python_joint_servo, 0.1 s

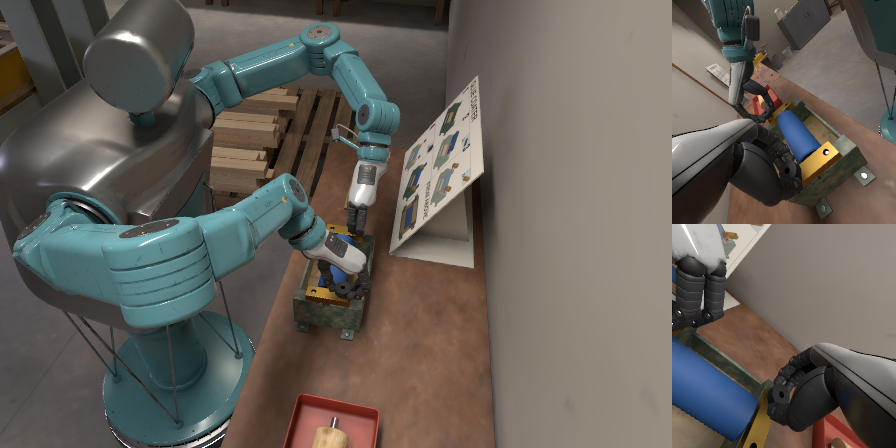R joints 137 26 -118 125 69 -71 108, 505 -91 114, 0 1 -100, 100 -9 0, 21, tips 14 29 124, 24 65 124, 6 65 124. L joints 121 40 -106 103 122 -51 -37, 506 85 116, 0 1 -100, -3 100 1, 21, tips 17 -29 124, 24 -65 125, 6 -65 124. Torso joints 167. Base. Camera 581 -613 767, -13 72 -68, 98 19 2
right.servo_j([2.397, 0.459, -2.063, 2.175, 1.203, -1.237, 1.880])
right.gripper.move(0.021)
right.move_thumb(0.014, 0.029, 0.124)
right.move_index(0.024, 0.065, 0.124)
right.move_middle(0.006, 0.065, 0.124)
left.servo_j([2.112, 0.701, -1.841, 1.791, 2.122, -0.891, -0.646])
left.gripper.move(0.021)
left.move_thumb(0.017, -0.029, 0.124)
left.move_index(0.024, -0.065, 0.125)
left.move_middle(0.006, -0.065, 0.124)
torso.move(0.167)
base.move(0.000, 0.000, 0.000)

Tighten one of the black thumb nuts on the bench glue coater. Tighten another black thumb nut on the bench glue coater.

right.servo_j([2.388, 0.292, -2.037, 2.035, 1.403, -1.474, 2.249])
right.gripper.move(0.006)
right.move_thumb(0.017, 0.049, 0.117)
right.move_index(0.022, 0.056, 0.122)
right.move_middle(0.006, 0.056, 0.121)
left.servo_j([1.994, 0.578, -1.704, 1.546, 2.291, -1.234, -1.174])
left.gripper.move(0.006)
left.move_thumb(0.018, -0.049, 0.117)
left.move_index(0.023, -0.056, 0.123)
left.move_middle(0.006, -0.057, 0.121)
torso.move(0.166)
